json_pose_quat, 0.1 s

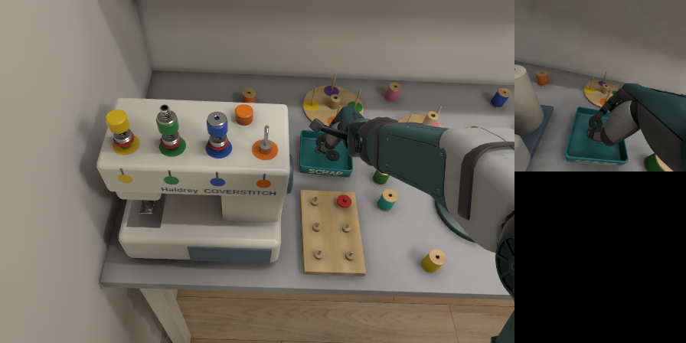R 575 -412 52, 39 12 -91, 35 -94 2, 13, tips 15 27 124, 15 64 125, 7 45 63. Base. Camera 317 71 687, 38 -43 -82, -71 -71 4
{"arm": {"position": [0.575, -0.412, 0.052], "rotation": [0.026, -0.961, -0.176, -0.210], "gripper": 0.013, "thumb": [0.015, 0.027, 0.124], "index": [0.015, 0.064, 0.125], "middle": [0.007, 0.045, 0.063]}, "base": [0.000, 0.000, 0.000]}

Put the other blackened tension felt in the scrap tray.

{"arm": {"position": [0.575, -0.412, 0.049], "gripper": 0.000, "thumb": [0.016, 0.037, 0.122], "index": [0.017, 0.053, 0.122]}}
